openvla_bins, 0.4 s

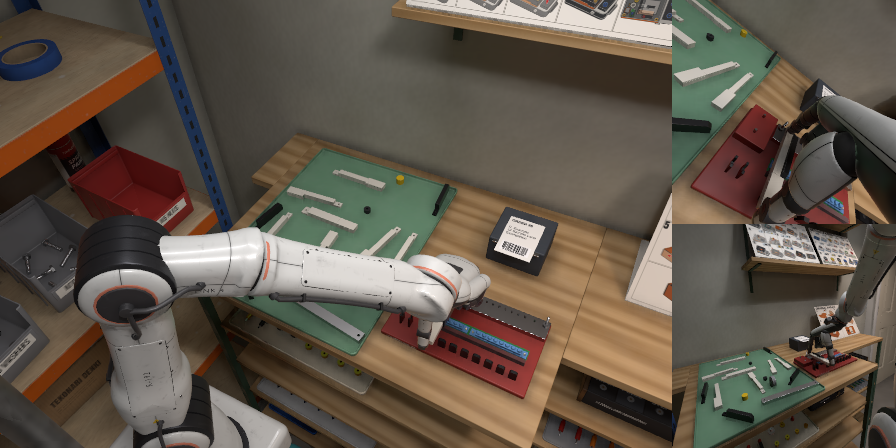R 208 174 1019, 9 68 73, 51 -66 55, 93, tips 22 -9 177, 21 146 177, 9 64 89, -15 61 79, -31 60 72. Base. Camera 1801, -9 -69 -71

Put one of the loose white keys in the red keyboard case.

129 131 130 128 128 128 145 129 128 127 128 127 128 128 128 128 128 128 128 128 128 128 128 128 128
